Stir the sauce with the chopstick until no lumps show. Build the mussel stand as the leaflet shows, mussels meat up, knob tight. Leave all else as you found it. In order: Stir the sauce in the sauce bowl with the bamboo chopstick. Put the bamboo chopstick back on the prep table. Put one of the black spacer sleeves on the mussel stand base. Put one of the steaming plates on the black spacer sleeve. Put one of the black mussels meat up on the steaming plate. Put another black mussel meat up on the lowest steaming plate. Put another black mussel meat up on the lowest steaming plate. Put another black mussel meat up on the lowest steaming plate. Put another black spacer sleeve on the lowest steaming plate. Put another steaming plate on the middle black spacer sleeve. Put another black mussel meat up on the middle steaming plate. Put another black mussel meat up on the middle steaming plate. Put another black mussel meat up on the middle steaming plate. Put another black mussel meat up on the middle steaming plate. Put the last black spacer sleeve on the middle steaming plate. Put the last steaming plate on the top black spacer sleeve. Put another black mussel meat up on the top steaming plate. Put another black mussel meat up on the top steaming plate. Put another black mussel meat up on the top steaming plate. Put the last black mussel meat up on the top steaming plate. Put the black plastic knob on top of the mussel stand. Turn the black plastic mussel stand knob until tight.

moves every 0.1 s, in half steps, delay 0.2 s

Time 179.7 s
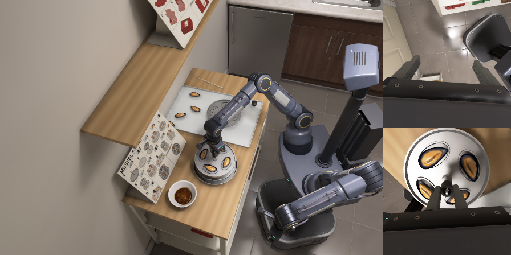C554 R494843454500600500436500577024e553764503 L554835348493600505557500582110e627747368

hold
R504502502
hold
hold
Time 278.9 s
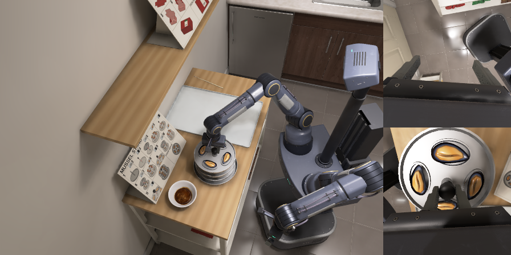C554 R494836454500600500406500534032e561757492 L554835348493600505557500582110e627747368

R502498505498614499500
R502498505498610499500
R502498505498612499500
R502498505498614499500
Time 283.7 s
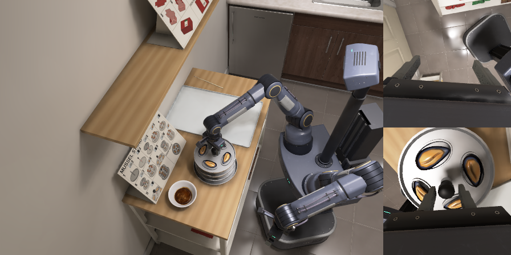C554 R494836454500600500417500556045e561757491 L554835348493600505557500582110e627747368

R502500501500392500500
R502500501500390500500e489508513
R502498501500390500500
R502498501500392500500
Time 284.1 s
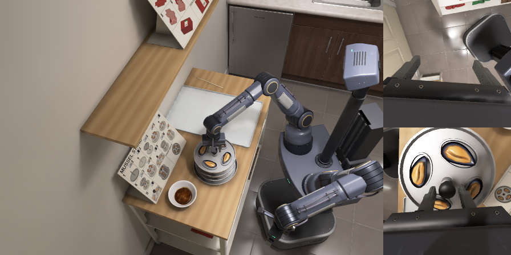C554 R494836454500600500401500487045e559758494 L554835348493600505557500582110e627747368

R501498503499388502500
R502500501499390502500
R502498501500390500500
R502500501500396500500
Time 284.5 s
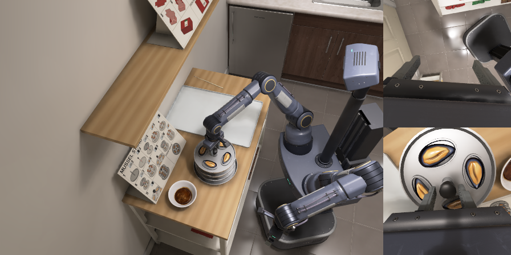C554 R494836454500600500451500413045e557760499 L554835348493600505557500582110e627747368

R501500503499436502500
R504498502
hold
R502498501500500500460
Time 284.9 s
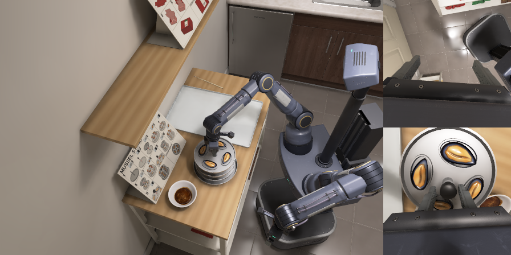C554 R494836454500600500499500400045e555762502 L554835348493600505557500582110e627747368

R502500501500500500460
R502500501500500500460
R502498501500500500460
R502498505502500501490
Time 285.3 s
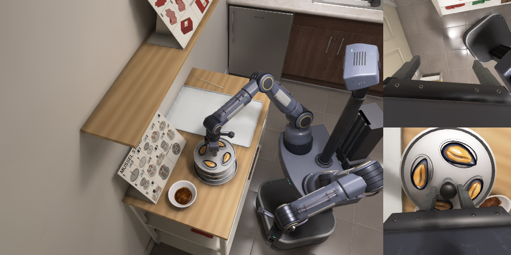C554 R494836454500600499499499400035e555762502 L554835348493600505557500582110e627747368

R502498505502500501490
R502498505500508500490
R502498505500548500500
R502498505501588498500
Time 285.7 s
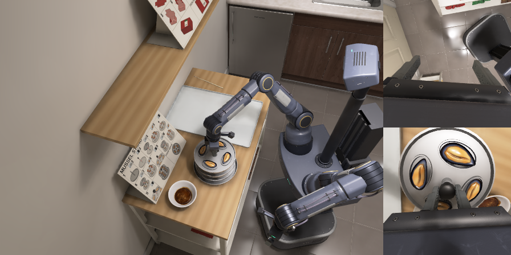C554 R494836453500600499497499400032e555762502 L554835348493600505557500582110e627747368

R502498505501606498500
R502498505500610500500
R502498505500612500500
R502498505501614498500
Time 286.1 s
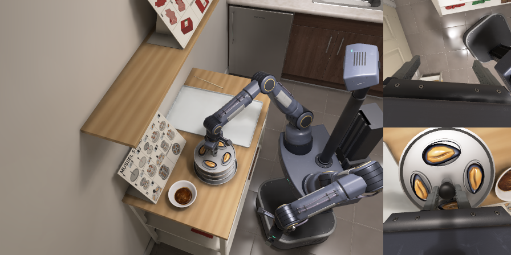C554 R494836453500600500433500426032e557760498 L554835348493600505557500582110e627747368

R502498505501612498500
R502498505500612500500
R502498505501612498500
R502498505501612498500e512492472
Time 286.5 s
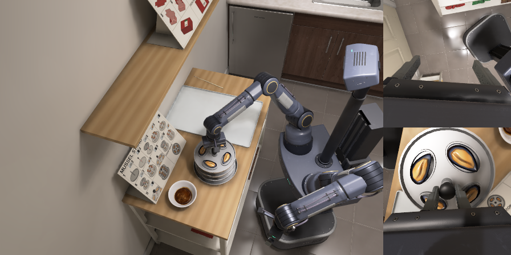C554 R494836453500600500400500500032e560758494 L554835348493600505557500582110e627747368

R502498505501614498500
R504498506499614497500
R504498506498612499500
R504498506499612497500
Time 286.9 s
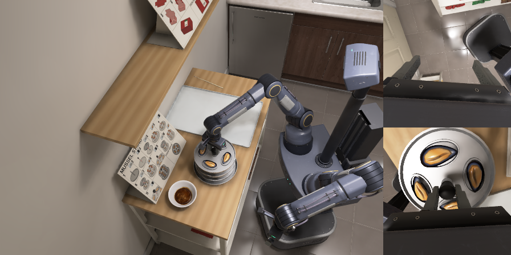C554 R494836453500600500425500566032e561757490 L554835348493600505557500582110e627746368

R504498506499612497500
R504498506498610499500
R502498505498612499500
R502498505498610499500
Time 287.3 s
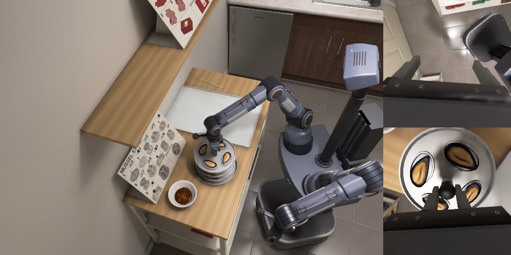C554 R494836454500600500509500600032e564756483 L554835348493600505557500582110e627746368

R502498505498614499500
R502498505498612499500e511504465
R502498505500612500500
R502498505500612500500
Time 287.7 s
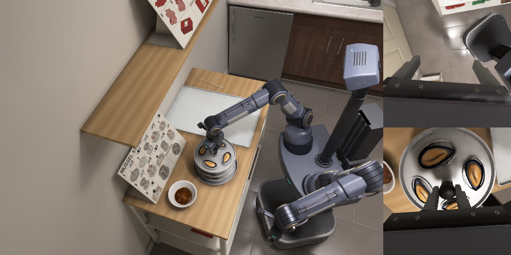C554 R494836454500600500572500569032e566756479 L554835348493600505557500582110e627746368

R502498505500610500500
R502498505500610500500
R502498505500614500500
R502498505501612498500
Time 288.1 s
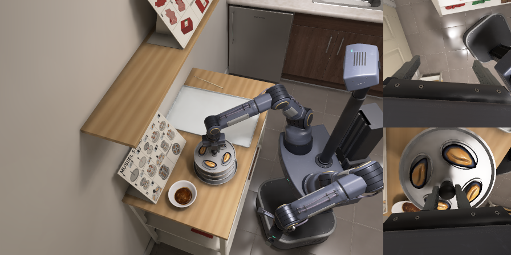C554 R494836454500600500600500494032e568756472 L554835348493600505557500582110e627747368

R502498505501614498500
R501498503500606500500
R501498503500568500500
R500498504502530501500
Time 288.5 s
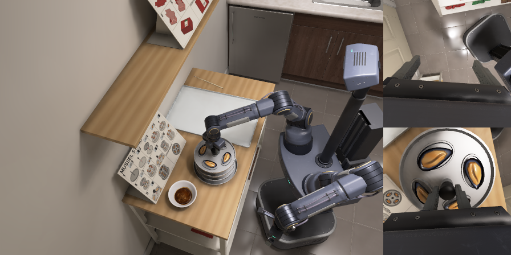C554 R495836454501600500558499419033e570759463 L554835348493600505557500582110e627747368

hold
hold
R500498504499502502513
hold
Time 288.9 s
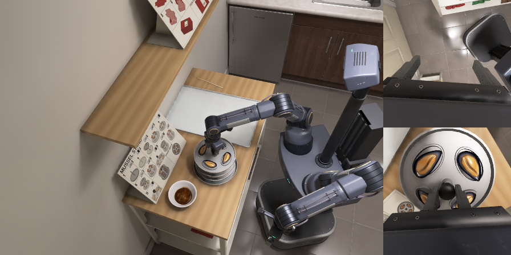C554 R495836454501600500548500412032e570759462 L554835348493600505557500582110e627747368

hold
hold
R502498501500494500500
R502498501500458500500
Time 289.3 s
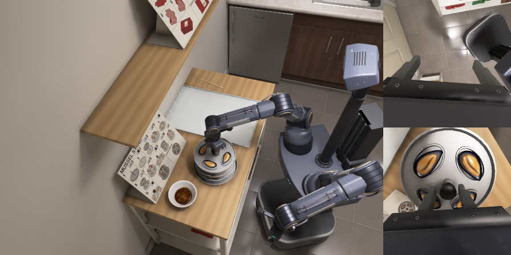C554 R494836454500600500547500412045e570759462 L553835348493600505557500582110e627747368

R502498501500420500500
R501498503500402500500
R501498503500398500500
R502498501499398502500
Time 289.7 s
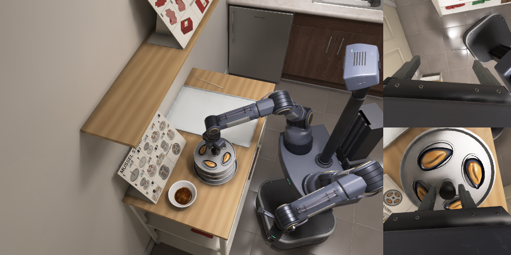C554 R494836454500600500578500437045e570758465 L554835348493600505557500582110e627747368

R502498501499400502500
R504500502500398500500
R501500503500406500500
R501498503500442500500
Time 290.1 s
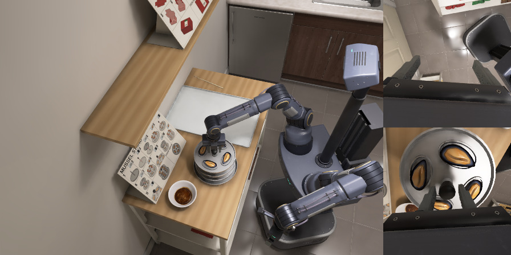C554 R494836454500600500598500518045e568756474 L554835348493600505557500582110e627747368

R502498501500480500500
hold
R502498501500500500460
R501498503500500500460
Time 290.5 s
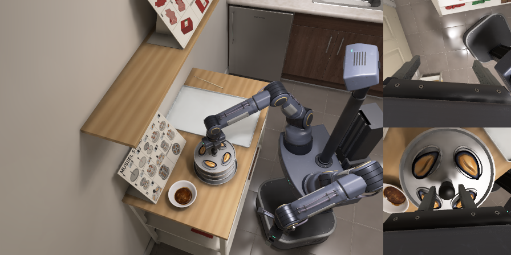C554 R494836454500600500590500543045e567756476 L554835348493600505557500582110e627747368

R503498504500500500460
hold
R502498501500500500460
R504500502500500500467
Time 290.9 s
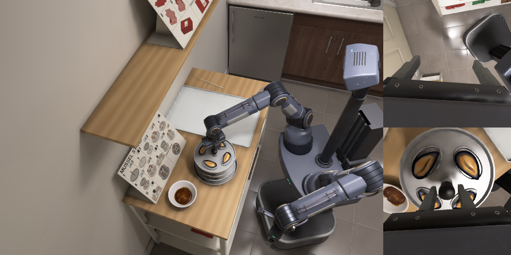C554 R494836454500600500590500543036e567756476 L554835348493600505557500582110e627747368

R504500502500506500500
R504500502500530500500
R504500502500556500500e505504476
R503500504498570499500
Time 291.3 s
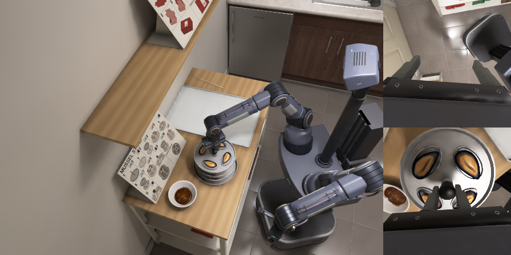C554 R494836454500600500592500540033e567756476 L554835348493600505557500582110e627747368

R503500504500570500500
R503500504500546500500
R502500501500518500500
hold
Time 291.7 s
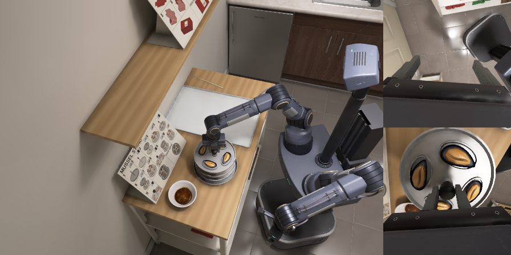C554 R494836454500600500600500496033e568756472 L554835348493600505557500582110e627747368

hold
R501498503500504500533
hold
hold
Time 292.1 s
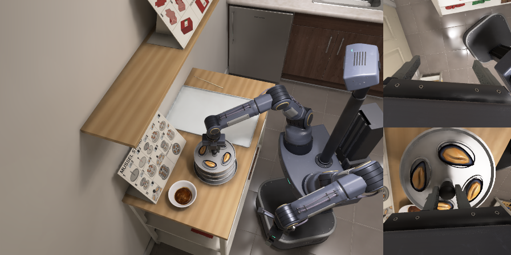C554 R494836454500600500600500493032e568757471 L554835348493600505557500582110e627747368

hold
R504500502
hold
R502492501
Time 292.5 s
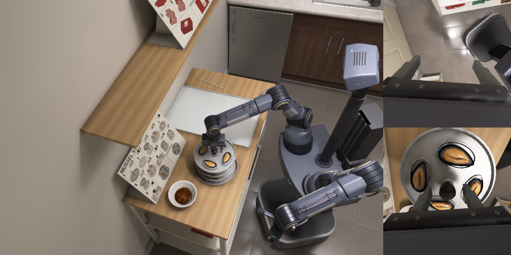C554 R494836454500600500600500492065e568757471 L554835348493600505557500582110e627747368

R502478501
R507456504
R515430510
R537430521500490500500
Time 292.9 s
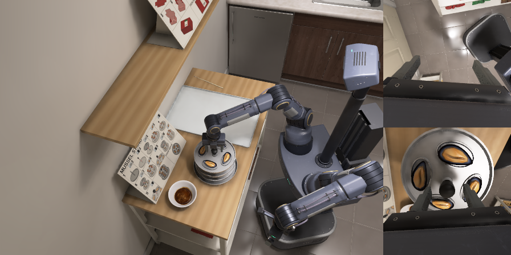C554 R495833454500600500600500492065e569756471 L554835348493600505557500582110e627747368

R562450533500474500500
R581474543500464500500
R592486548500460500500
R597492551501462498500
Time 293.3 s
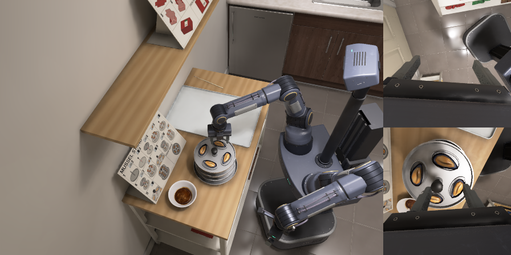C554 R504821459500600500600500504065e577750478 L554835348493600505557500582110e627747368

R598494554501462498500
R595494552500462500500
R591494550500464500500
R574494539501472498500
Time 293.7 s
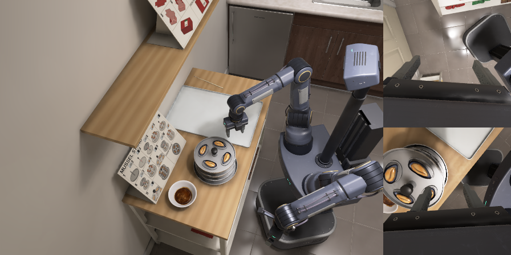C554 R525819470500600500594500533065e593743497 L554835348493600505557500582110e627747368

R549496527501482498500
R527498513503490499500
hold
hold
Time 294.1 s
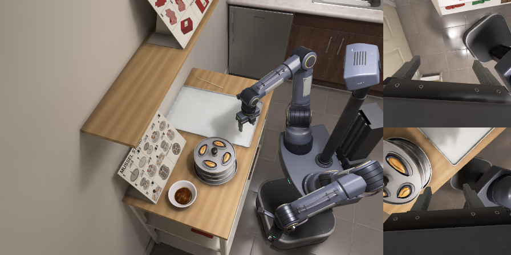C554 R538819477500600500586501550065e603745518 L554835349493600505557500582110e627747368

hold
hold
hold
hold
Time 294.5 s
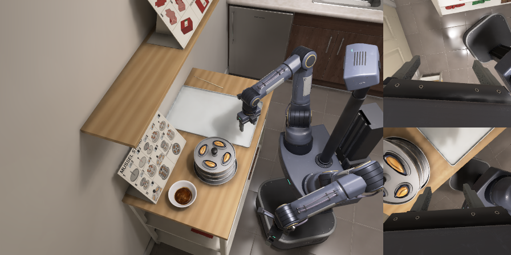C554 R539819477500600501586500551065e603745519 L554835348493600505557500582110e627747368

hold
hold
hold
hold
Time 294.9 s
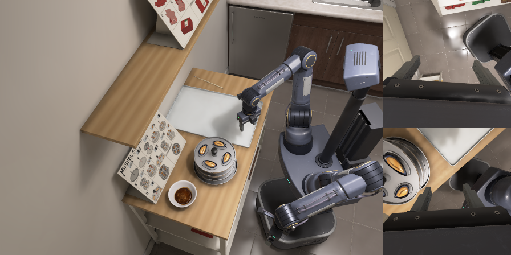C554 R539819477500600501586500551065e603745519 L554835348493600505557500582110e627747368

hold
hold
hold
hold
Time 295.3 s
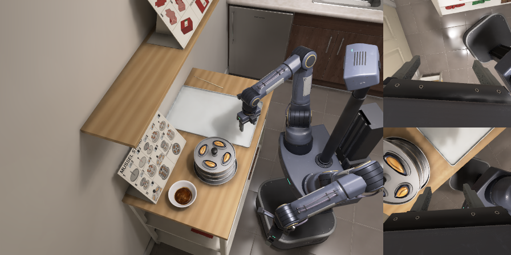C554 R539819477500600501586500551065e603745519 L554835348493600505557500582110e627747368

hold
hold
hold
hold
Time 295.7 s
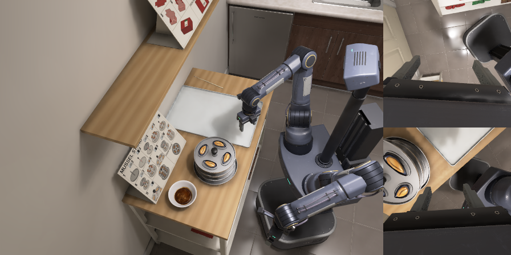C554 R539819477500600501586500551065e603745519 L554835348493600505557500582110e627747368

done
